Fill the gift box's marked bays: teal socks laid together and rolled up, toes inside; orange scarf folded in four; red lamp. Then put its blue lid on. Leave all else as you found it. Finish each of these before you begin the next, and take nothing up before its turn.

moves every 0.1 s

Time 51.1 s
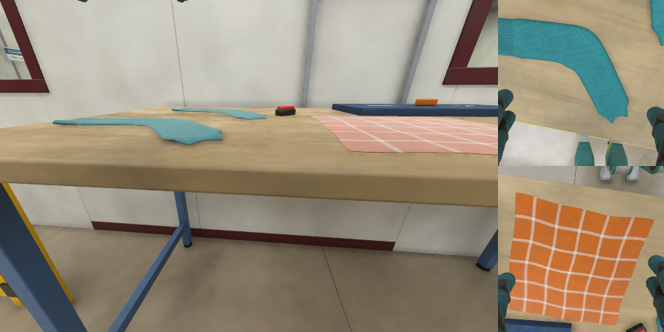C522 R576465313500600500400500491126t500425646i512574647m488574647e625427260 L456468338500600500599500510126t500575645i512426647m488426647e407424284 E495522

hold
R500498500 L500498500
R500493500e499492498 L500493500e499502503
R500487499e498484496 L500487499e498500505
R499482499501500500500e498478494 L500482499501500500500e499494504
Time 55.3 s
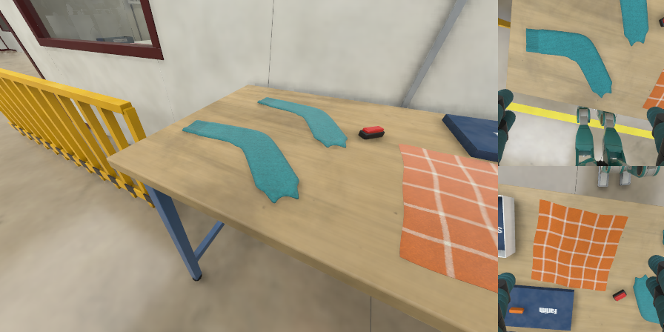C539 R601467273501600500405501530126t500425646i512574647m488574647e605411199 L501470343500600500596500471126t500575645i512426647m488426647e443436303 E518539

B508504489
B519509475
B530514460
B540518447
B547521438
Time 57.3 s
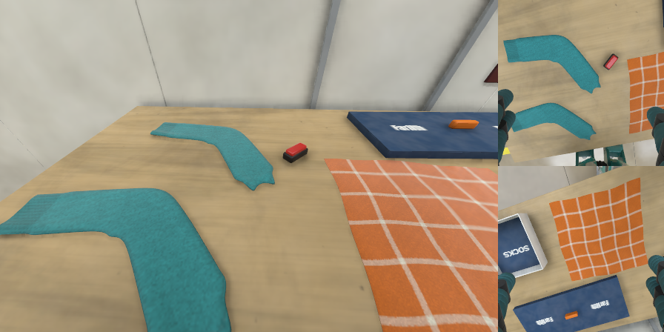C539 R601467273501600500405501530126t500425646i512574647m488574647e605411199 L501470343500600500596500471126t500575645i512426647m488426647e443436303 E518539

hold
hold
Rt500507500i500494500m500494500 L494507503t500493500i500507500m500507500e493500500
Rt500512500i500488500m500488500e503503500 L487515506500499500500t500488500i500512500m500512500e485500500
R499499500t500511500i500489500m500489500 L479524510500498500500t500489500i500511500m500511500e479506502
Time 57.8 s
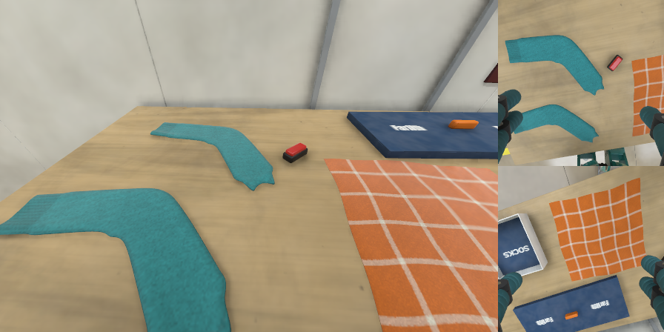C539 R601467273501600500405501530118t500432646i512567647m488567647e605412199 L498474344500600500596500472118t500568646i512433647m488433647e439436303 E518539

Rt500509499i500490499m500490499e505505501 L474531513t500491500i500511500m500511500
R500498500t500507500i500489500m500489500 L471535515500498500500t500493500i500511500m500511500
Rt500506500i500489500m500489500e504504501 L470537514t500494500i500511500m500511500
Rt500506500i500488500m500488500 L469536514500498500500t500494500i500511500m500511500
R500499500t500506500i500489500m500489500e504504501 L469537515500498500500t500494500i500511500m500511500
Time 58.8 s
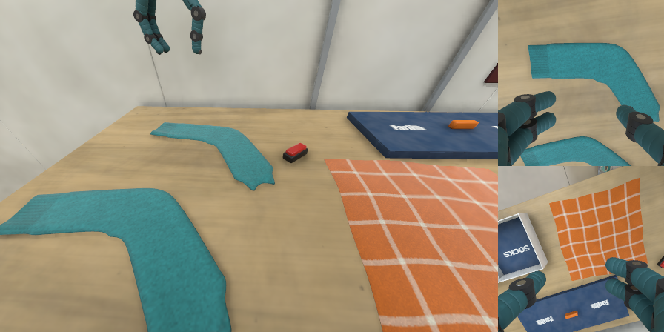C539 R601467273501600501405501530056t500458646i512531647m488531647e609415199 L463516360500600499598500479057t500543646i512469647m488469647e416455304 E518539

Rt500510500i500495500m500495500 L469537515501498500500t500490500i500506500m500506500
Rt500512500 L469537515500498500500t500489500
Rt500503499i500496499m500496499 L470536515500497500500t500497499i500504499m500504499
Rt500512497i500489497m500489497 L472534514t500488497i500511497m500511497
Rt500503500i500498500m500498500 L475530512501499500500t500497499i500502499m500502499
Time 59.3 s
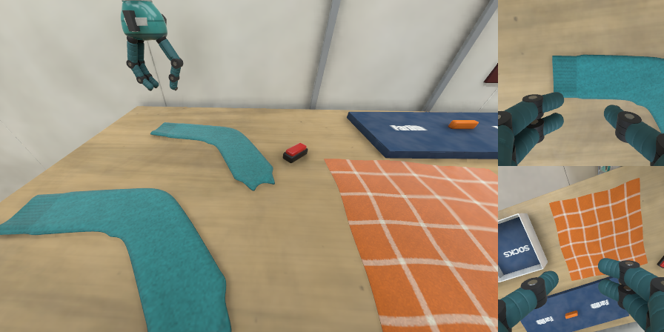C539 R601467273501600501405501530034t500472644i512523645m488523645e609415199 L446536368500600500599500483034t500529645i512478645m488478645e412465303 E518539

Rt500510498i500494499m500494499 L482523509501499500500t500490498i500506499m500506499
Rt500499501i500505501m500505501 L489514505500499500500t500500501i500495501m500495501
L495506502
L499502501i500495501m500495501
hold
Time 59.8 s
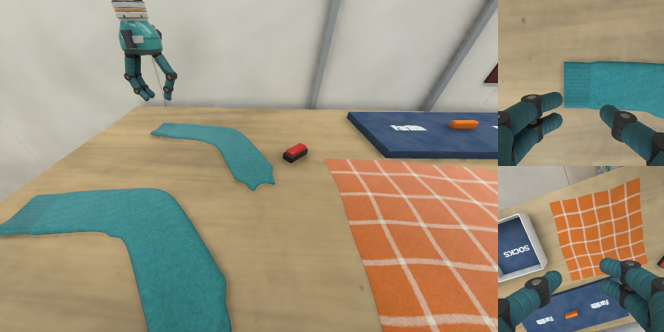C539 R601467273501600501405501530037t500472645i512526646m488526646e609415199 L442541370500600500599500484037t500527645i512474646m488474646e412470303 E518539

hold
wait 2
R501500499500499500500
R503499497501497500500
R505499496502496500500
R506500495502495500500e502500490
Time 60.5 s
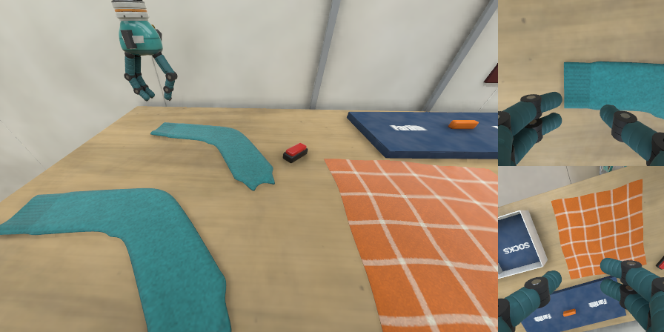C539 R603466272501600502403500526038t500472645i512527646m488527646e610416197 L442541370500600500599500484037t500528645i512473646m488473646e412469304 E518539

R507500494502494501500e502500488
R507500493503493501500e504502486
R508501492504491500500e505503484
R509502490504489501500e506504483
R508503490504488501500e506505482
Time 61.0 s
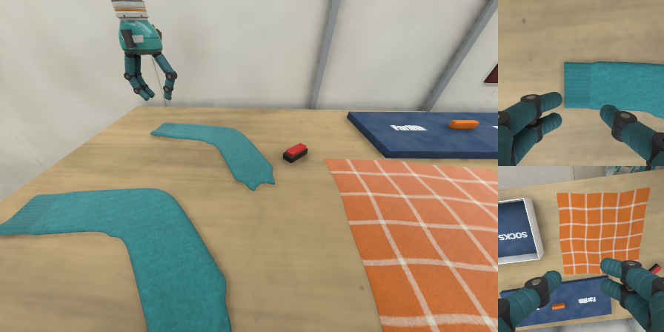C539 R607467268498600509400497509038t500472645i512527646m488527646e612417189 L442541370500600500599500484037t500528645i512473646m488473646e412469303 E518539

R508505491505487501500e507507482
R507508491505486502500e508510482
R505509491506484502500e509512481
R502511491506482502500e510514482
R499512493507480502500e510515483
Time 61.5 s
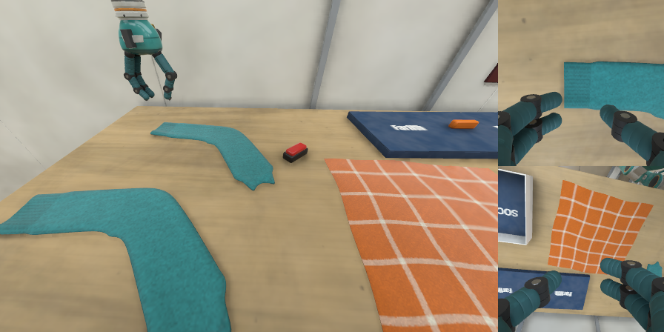C539 R609472263490598518403495477038t500472645i512527646m488527646e617423179 L442541370500600500599500484037t500528645i512473646m488473646e412469304 E518539

R496515495508478503500e511518485
R492517497508477503500e512521488
R487518500509475503500e512521491
R482519502510473503500e513523495
R478518503511472503500e512524498
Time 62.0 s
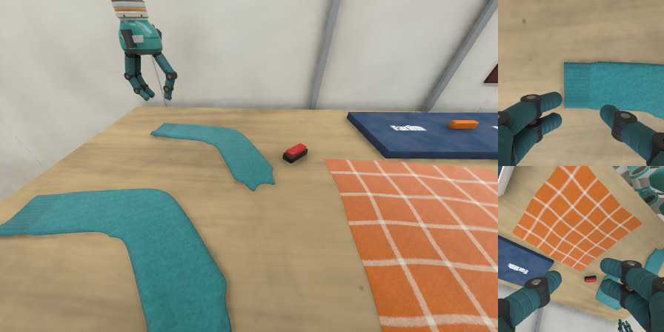C539 R603481263476593526422497438038t500472645i512527646m488527646e624435173 L442541370500600500599500484037t500528645i512473646m488473646e412469303 E518539

R472519504512470503500e513525502
R466518506513469502500e513525507
R461516506514468502500e512524512
R457513506515466502500e511521516
R453511504515465502500e510518519
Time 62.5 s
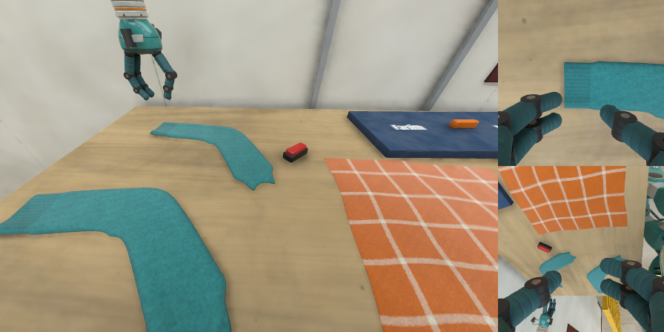C539 R583489266455585527472515405038t500472645i512527646m488527646e630447178 L442541370500600500599500484037t500528645i512473646m488473646e411469304 E518539

R451511501515465501500e509517524
R454510502513469501500e507519530
R466509510506478501500e506520539
R478511518499488499500e503521547
R483513523495494497500e499520550
